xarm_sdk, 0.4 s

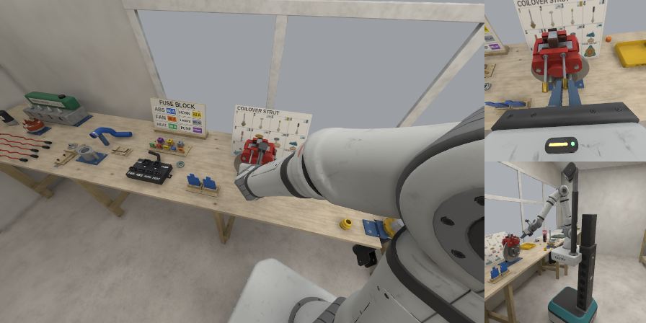R 383 348 274, 74 23 -63, 30 -95 0, 11. Base. Head 31 48. Camera -9 190 765, 58 34 -74, 51 -86 0
arm.set_servo_cartesian([382.9, 348.0, 273.8, -179.9, -51.2, 17.3])
arm.set_gripper_position(83)
base.move(0.0, 0.0, 0.0)
head.move(30.7, 47.6)

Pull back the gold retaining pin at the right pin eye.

arm.set_servo_cartesian([381.1, 348.1, 268.3, -180.3, -53.9, 17.6])
arm.set_gripper_position(0)
base.move(0.2, 0.0, 0.0)
